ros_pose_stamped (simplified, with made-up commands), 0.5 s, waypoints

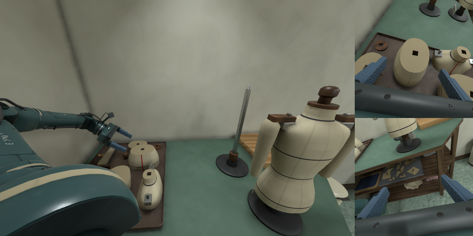R 320 -315 808, 57 71 -42, 75 -66 -9, 110. L 296 613 873, 61 -49 -62, -63 -78 -1, 110. Base. Head 44 23. Camera 96 64 1229, 67 64 -39, 69 -72 0
right_pose: {position: {x: 0.3196, y: -0.3148, z: 0.8081}, orientation: {x: -0.776, y: -0.326, z: -0.475, w: 0.257}}
right_gripper: {position: 0.1100}
left_pose: {position: {x: 0.2963, y: 0.6134, z: 0.8733}, orientation: {x: 0.847, y: -0.302, z: 0.413, w: 0.144}}
left_gripper: {position: 0.1100}
base: {forward: 0.0000, left: 0.0000, turn_left: 0.000}
head: {pan: 0.763, tilt: 0.399}

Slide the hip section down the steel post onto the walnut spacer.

right_pose: {position: {x: 0.3196, y: -0.3145, z: 0.8083}, orientation: {x: -0.776, y: -0.326, z: -0.475, w: 0.257}}
left_pose: {position: {x: 0.3484, y: 0.5710, z: 0.8216}, orientation: {x: 0.847, y: -0.302, z: 0.412, w: 0.144}}
base: {forward: 0.0001, left: 0.0001, turn_left: 0.000}
